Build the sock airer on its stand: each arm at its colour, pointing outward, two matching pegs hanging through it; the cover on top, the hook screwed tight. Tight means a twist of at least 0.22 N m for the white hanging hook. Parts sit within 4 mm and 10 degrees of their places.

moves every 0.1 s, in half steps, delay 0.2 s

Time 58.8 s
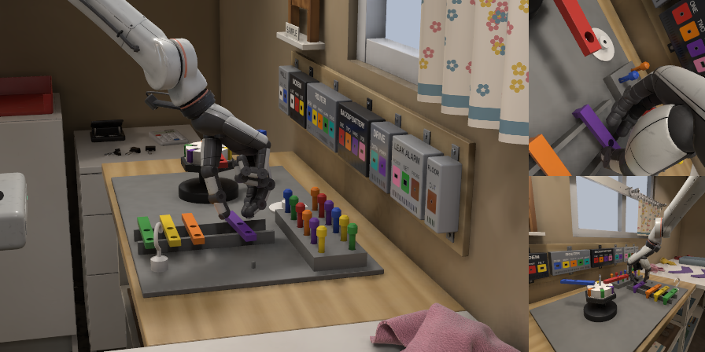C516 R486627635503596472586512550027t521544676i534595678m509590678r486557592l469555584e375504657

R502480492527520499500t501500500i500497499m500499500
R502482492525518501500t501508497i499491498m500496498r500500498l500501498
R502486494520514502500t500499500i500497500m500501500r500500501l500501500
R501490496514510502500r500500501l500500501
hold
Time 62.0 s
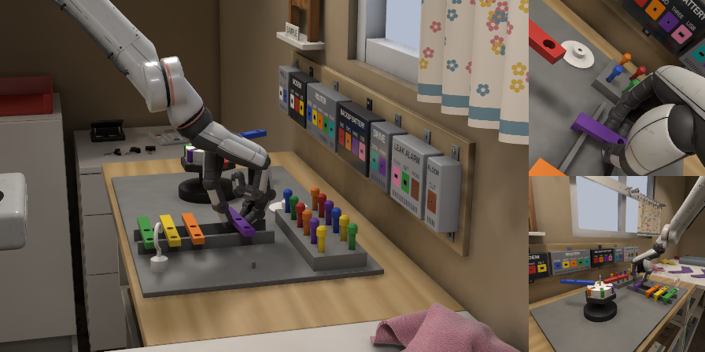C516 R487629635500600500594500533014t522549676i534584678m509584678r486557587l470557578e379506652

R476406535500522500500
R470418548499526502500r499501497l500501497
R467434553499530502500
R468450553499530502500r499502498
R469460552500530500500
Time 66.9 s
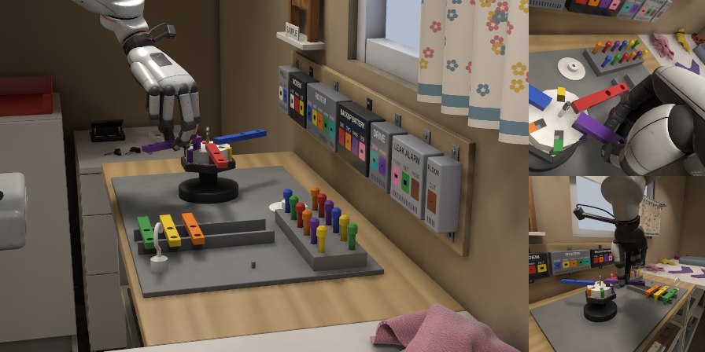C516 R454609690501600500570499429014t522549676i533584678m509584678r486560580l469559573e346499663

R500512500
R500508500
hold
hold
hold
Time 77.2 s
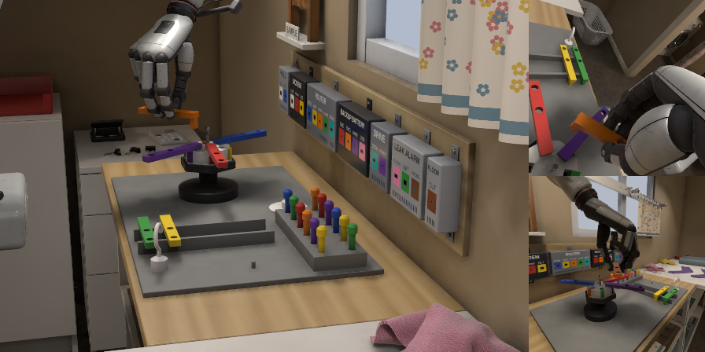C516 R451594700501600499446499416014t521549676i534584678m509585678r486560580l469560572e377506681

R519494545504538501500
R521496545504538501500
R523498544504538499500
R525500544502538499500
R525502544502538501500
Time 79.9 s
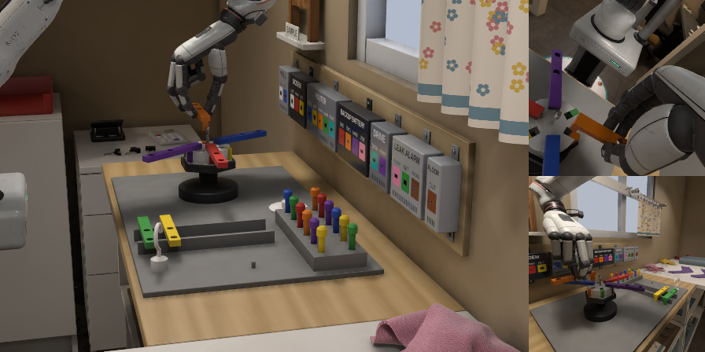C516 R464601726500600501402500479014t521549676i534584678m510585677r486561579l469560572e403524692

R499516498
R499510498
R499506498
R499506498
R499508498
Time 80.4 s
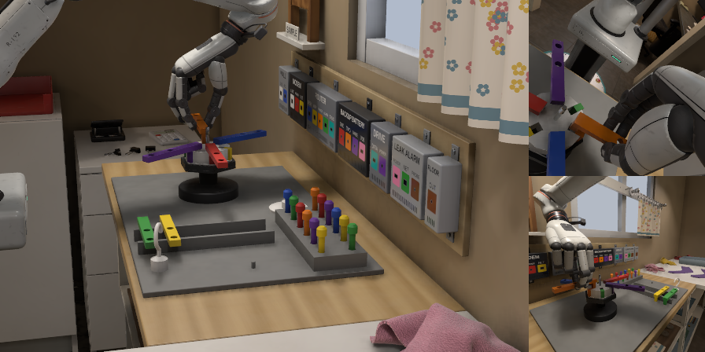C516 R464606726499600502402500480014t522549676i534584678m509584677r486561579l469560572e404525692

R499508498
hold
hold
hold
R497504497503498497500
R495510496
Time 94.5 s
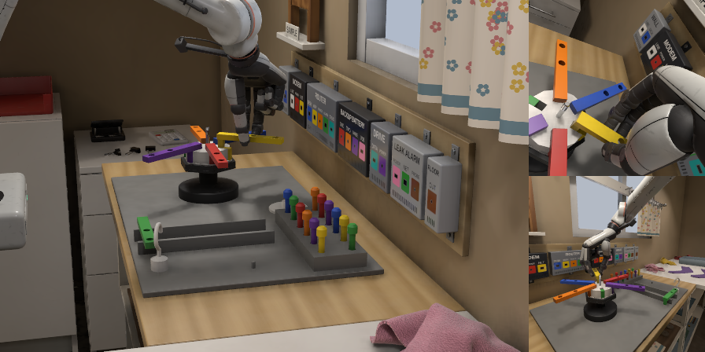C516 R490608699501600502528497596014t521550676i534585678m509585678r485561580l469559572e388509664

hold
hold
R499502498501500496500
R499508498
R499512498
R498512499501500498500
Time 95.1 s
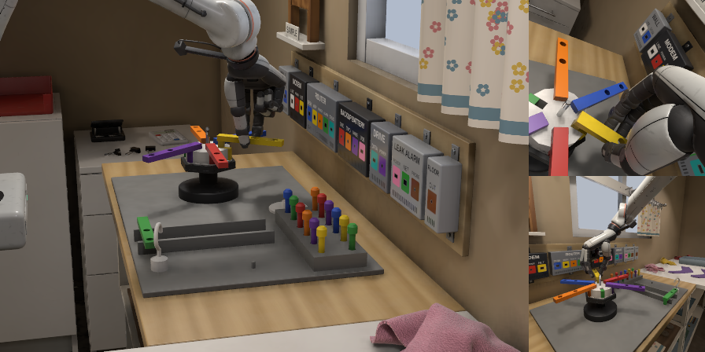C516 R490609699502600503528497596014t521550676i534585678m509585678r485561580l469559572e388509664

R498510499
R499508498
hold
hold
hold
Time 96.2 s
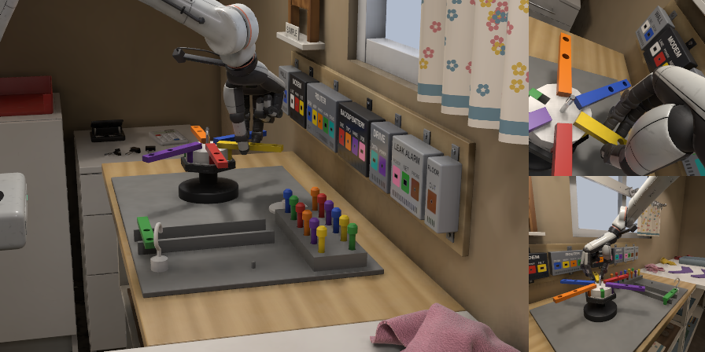C516 R490612699503600503528496596018t521547677i534586678m509586678r485561580l469559572e389509664

R497468497t499498500
R494462492500502500500r500500501l500500501
R485462479502510501500t500499501r500500504l500499502
R474472460501518502500t500499500r500499506l501497507
R461482437499526502500r500497510l501498505
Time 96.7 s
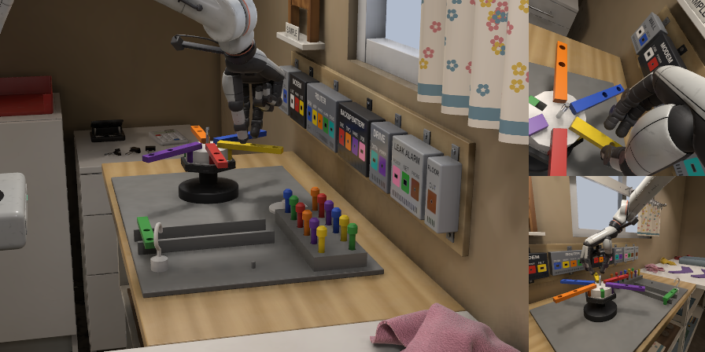C516 R490605698503600503529496596022t521545677i534588678m509589678r485561580l468559573e386508664

R451492424499530502500l501498508
R446498417499534502500t501500500r500499503
R446504412499536502500r500500503l501499505
R447508415497534503500r500500503
R445514414497534503500
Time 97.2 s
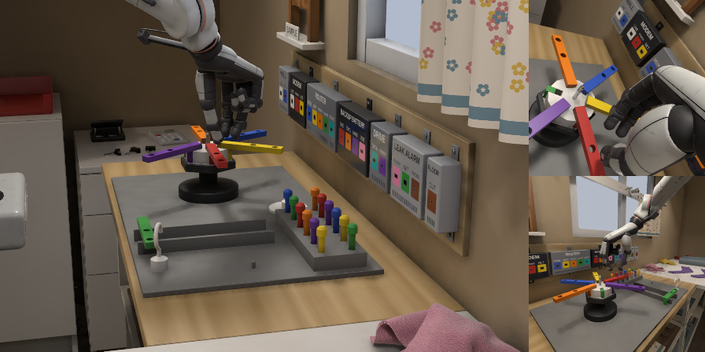C516 R478602679503600504554495584023t521544676i534588678m509589678r486558590l469556582e370502661

R447516415497534503500r500499502
R447518415497534503500
R447520415497536503500
R446522417497534503500
R446526417497534503500
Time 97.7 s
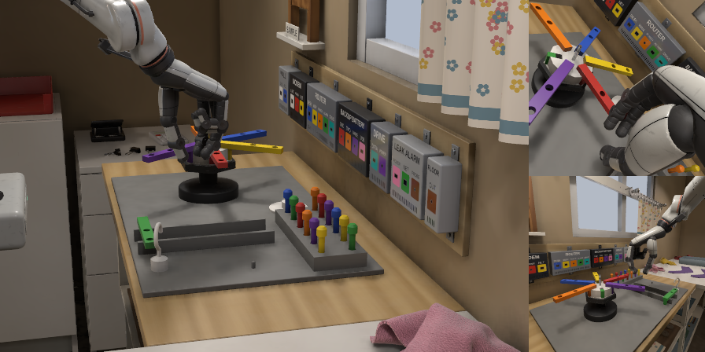C516 R464606656502600503579497562023t522545677i534588678m509589678r486557594l470555584e354499663

R448532417497534503500
R450538420495532503500
R454540425495530503500
R466542443497522503500
R477542463497514503500
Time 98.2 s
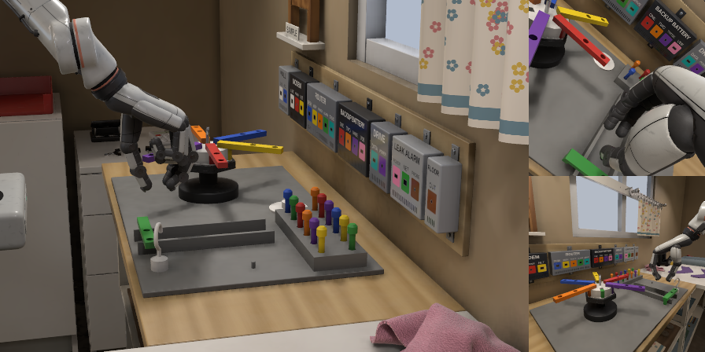C516 R450614633502600502594498534023t522545677i534588678m509589678r486557594l470555584e346499666

R488528482498508501500
hold
hold
hold
R502518501498500501500
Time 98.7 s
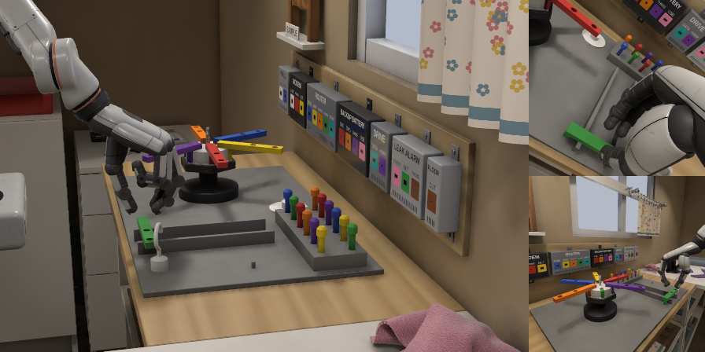C516 R446621626501600501597499524023t522545677i534588678m509589678r486557594l470555584e347499665

R502536501497500503500
R499540502
R498530501
R498522499
R500516500
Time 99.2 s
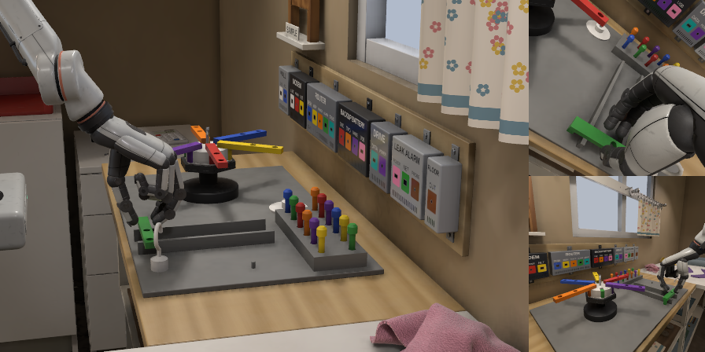C516 R446628626499600500597501524023t522545677i534588678m509589678r486557594l470555584e351499663

R500514500
R500512500
R500508500
hold
hold
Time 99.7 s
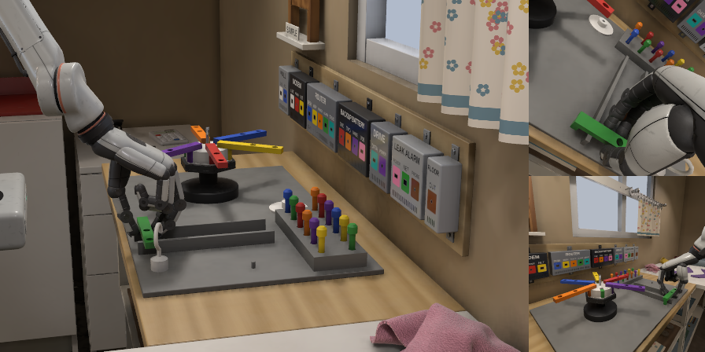C516 R446633626499600499597501524023t522545677i534588678m509589678r486557594l470555584e354500660

hold
Rt500505500i500494500m500494500
hold
Ri499494499m500494499
Rt500505498
Rt501518494i498492497m499492496r500500496l501501497
Rt503529489i498487495m499488493l501501496
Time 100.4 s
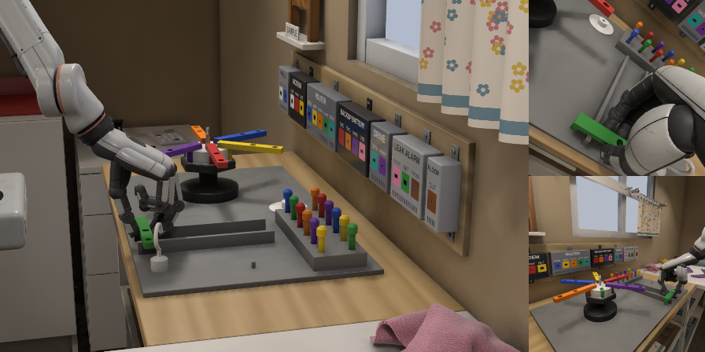C516 R446633626499600499597501524017t521546677i534584679m509585679r486557594l470555584e354500660

Rt503531489i497486495m499486493r500500496
Ri497485494m499486493r500500496l501501496
R500486500r500500496
R499462502r500501496l501501497
R504444509500506500500i498485495r500501496l500501497
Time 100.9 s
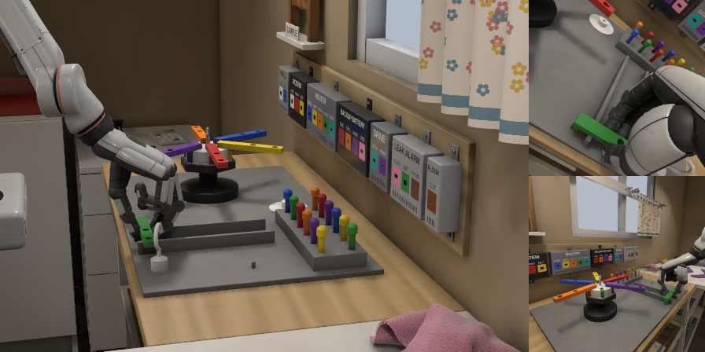C516 R446633626499600499597501524014t521549676i533584678m509584678r486557589l470556580e354500660

R512438524500514500500
R519444536500522500500r500501496l500501497
R520456541500526500500
R519464543500526500500r500501497l500501497
R518468540500524500500
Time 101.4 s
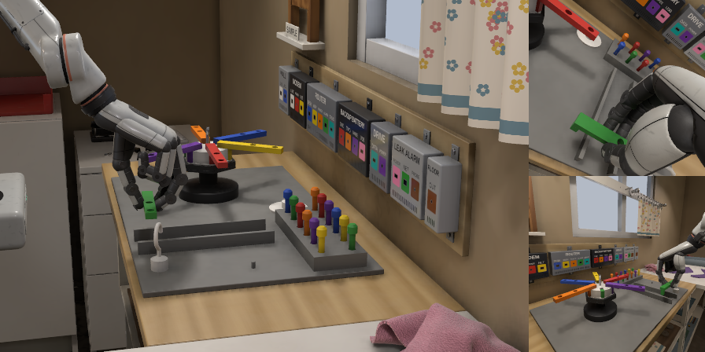C516 R448620631499600499599501514014t521549676i534584678m509584678r486558583l470558575e343499668

R516472538501524498500r499502498
R513478535501522498500
R513480537500522500500
R513480537502522501500
R511480534502522499500
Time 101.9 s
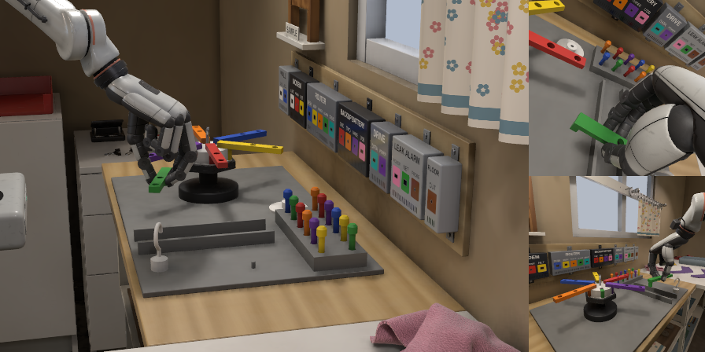C516 R452612641499600499600501492014t521549676i534584678m509584678r486560580l469559572e333501670

R512480532500522500500
R511482536500524500500
R512482539500526500500
R511480543500528500500
R512478547500532500500
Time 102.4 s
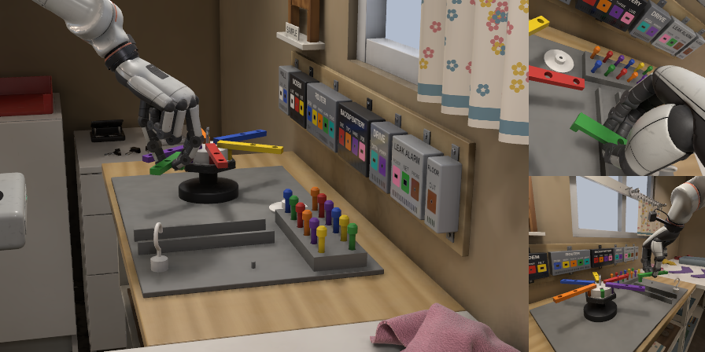C516 R456606652499600500595501468014t521549676i534584678m509584678r486560580l469559572e329501666

R511478551500536500500
R510476553500536500500
R508478552502536501500
R506480554502538501500
R502484552501536502500
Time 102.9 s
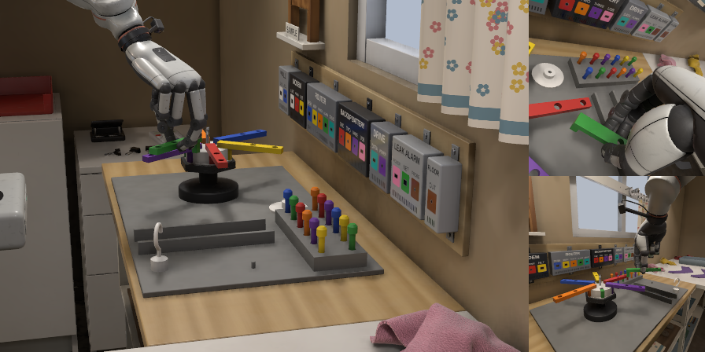C516 R458601664500600499582500443014t521549676i534584678m509584678r486560580l469559572e333501662

R500484552501536502500
R498486551501536502500
R497486549501536502500
R495488548501536502500
R493490548501536502500
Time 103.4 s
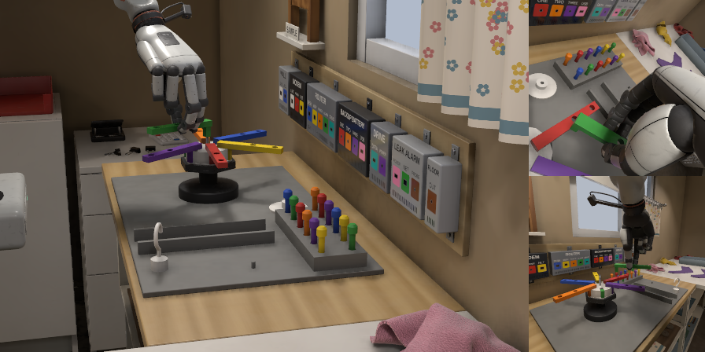C516 R459596678500600500558500418014t521549676i534584678m509584678r486560580l469559572e345499663

R491492547501536502500
R489492547503536503500
R485494548503536503500
R483496547501536502500
R483498547501536502500
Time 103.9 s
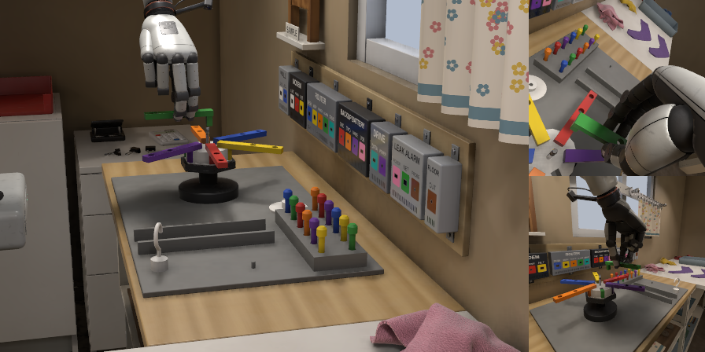C516 R457592692501600500527500404014t521549676i534584678m509584678r486560580l469559572e358500671

R481502545503536503500
R478506542503536503500
R476512541503536503500
R477522537501532502500
R482534528501524502500
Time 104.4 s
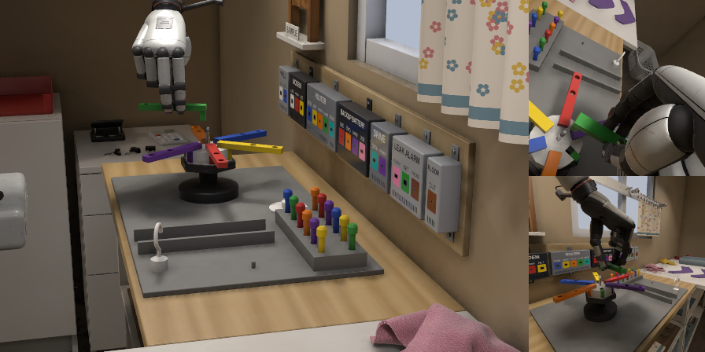C516 R452592705501600500492500400014t521549676i534584678m509584678r486560580l469559572e368503679

R487534515503514503500
R495518505503506503500
hold
hold
Rt504530489m499486495r500501499
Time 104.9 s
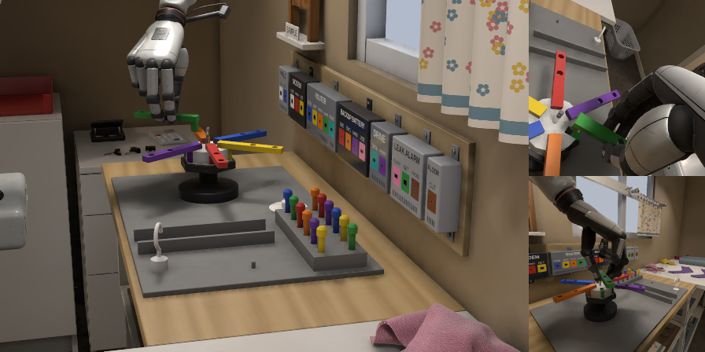C516 R448599712500600500474500404014t521549676i534584678m509584678r486560580l469559572e374505684

hold
R499498496
R497498495
hold
hold
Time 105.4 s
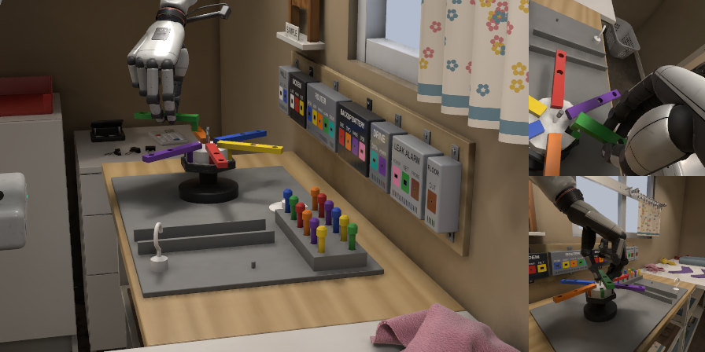C516 R448599711500600501474500404014t521549676i534584678m509584679r486561579l469559572e374505684

hold
R499512498496502501500
R501524496494504500500
R501528498496502501500
R499524498
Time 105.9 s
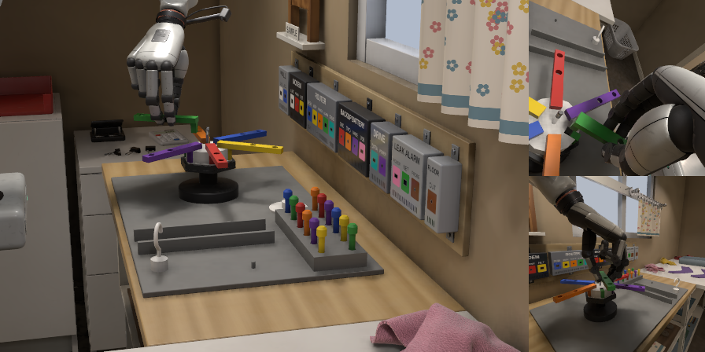C516 R448601711499600499473499404014t521549676i534584678m509584679r486561579l469559572e374506685

R499518498
R499512498
R499506498
R499506498
R499506498
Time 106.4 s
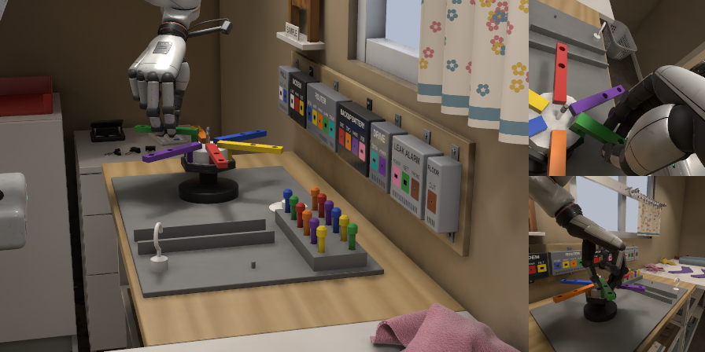C516 R448606711499600497472497404014t521549676i534584678m509584679r486561579l469559572e377507687

R499506498
hold
R501502498
hold
hold
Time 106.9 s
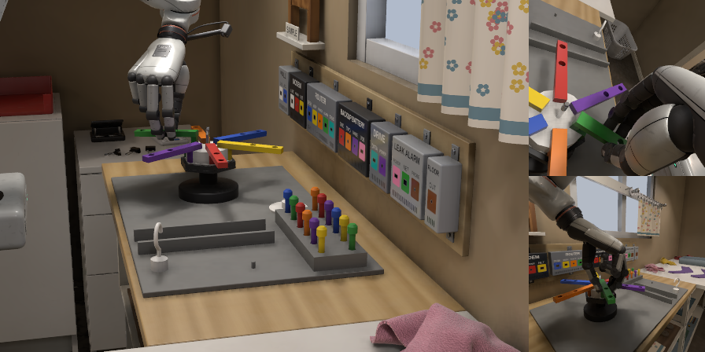C516 R448608711499600497472497404014t521549676i534584678m509584679r486561579l469559572e377507687

R503506497499498502500
R503510497501496502500t505529489m499485492
R505514497
R505514497
R505516495
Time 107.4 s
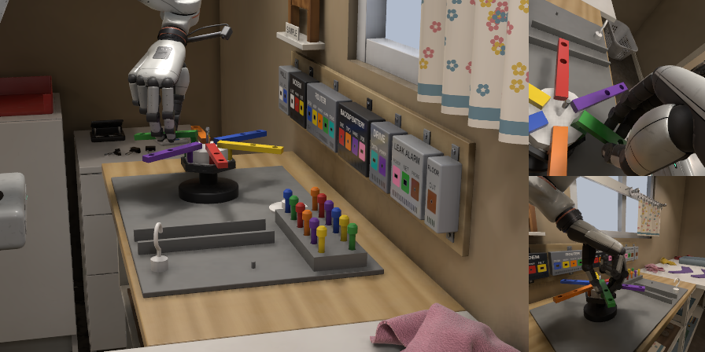C516 R448609711498600498473497404014t521549676i534584678m509584679r486561579l469559572e377507687

R507514496
hold
hold
R507502496
hold
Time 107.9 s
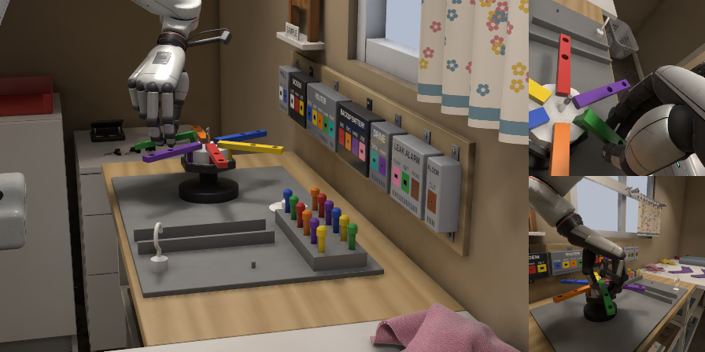C516 R448611711498600498473497404014t520549676i534583678m509584678r486561579l469559572e378508688

hold
R503498497501500504500
R501494498502500509500
R505492497504500514500
R507492496505502518500
R507492496507502521500
R507492496506500522500
R507492496507500521500
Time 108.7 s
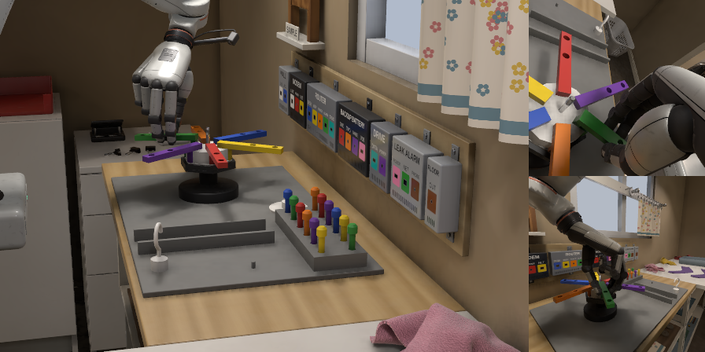C516 R448610711489599500472497404014t521549676i534584678m509584678r486561579l469559572e381509688

R507494496506500516500
R504496495503500511500
R501498496502500507500
hold
hold
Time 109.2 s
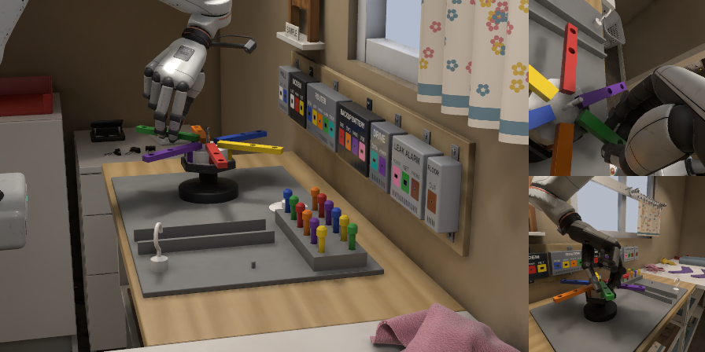C516 R449608711473596505473497404014t521549676i534584678m509584678r486561579l469559572e388513689

R499502498
R498504499498500499500
R498508499499500498500
R499510498
R499510498t506530489i497484494m499486493
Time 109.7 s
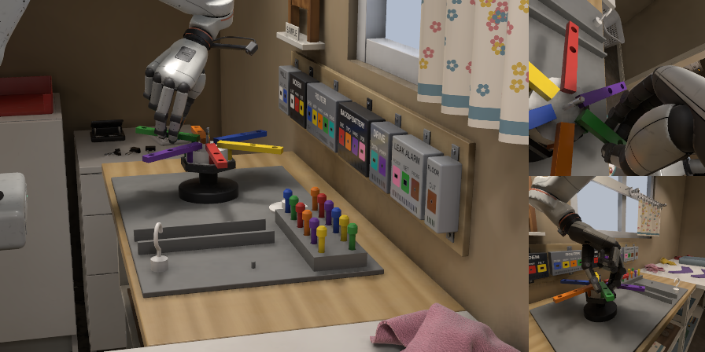C516 R449609711472596505473497404014t521549676i534584678m509584678r486561579l469559572e389513690

R499510498500500500500
hold
hold
hold
R499498498500500500500t503515495i498492497m499493497
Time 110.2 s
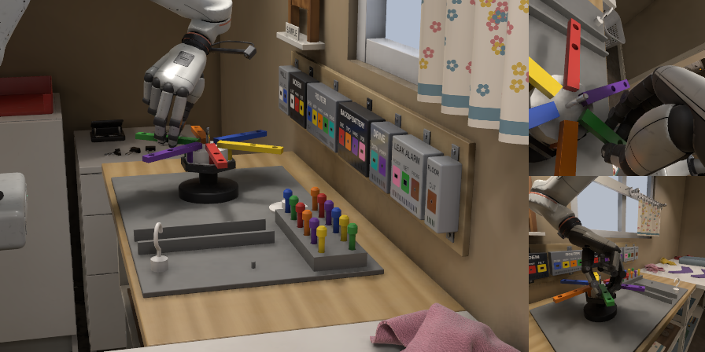C516 R449611711473596504473497404014t521549676i534584678m509584678r486561579l469559572e388513690

Rt499500500i500499500m500499500
Rt500499500i500501500m500501500
Rt500499500i500502500m500502500
Rt501499500i500502500m500502500
Rt501498500i500503500m500503500
hold
Rr500499502l500499502
Rm500501499
